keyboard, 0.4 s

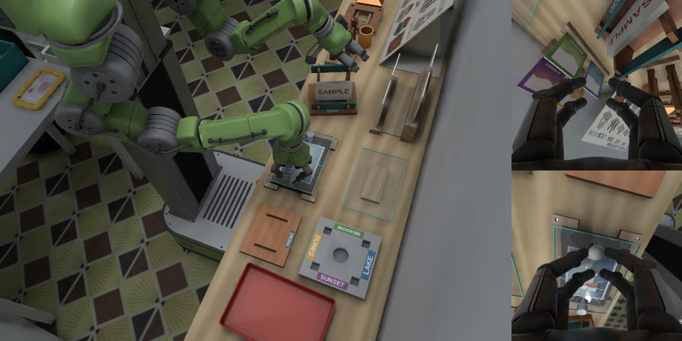R -1 935 533, 1 100 5, -99 0 16, 21, tips 19 -18 147, 18 19 147, -18 12 145, -18 -11 145. L 184 795 798, 57 82 7, -45 24 86, 32, tips 18 24 147, 18 -24 147, -18 -24 147, -18 24 147. Base. Camera 986, -10 86 50, 99 11 0

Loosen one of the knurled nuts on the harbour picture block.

R> a14 s5 q51 x15 thumb 0 4 -1 index 0 -6 -2 middle 0 -4 -1 ring 0 6 -2 L> x1
